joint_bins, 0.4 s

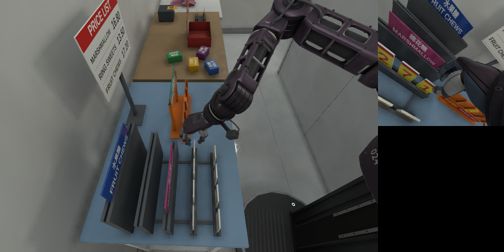R joints 105 36 -118 110 55 -56 81, 532 -76 995, 0 0 -100, 99 15 0, 20, tips 12 23 104, 20 55 105, 5 55 105, -8 34 55, -18 32 50. Torso joints 704. Base. Camera 480 228 1482, 13 -59 -80, -98 -19 -2

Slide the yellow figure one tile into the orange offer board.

127 128 128 127 127 128 129 61 128 128 128 128 128 128 128 128 128 128 128 128 128 128 128 128 128 128 128
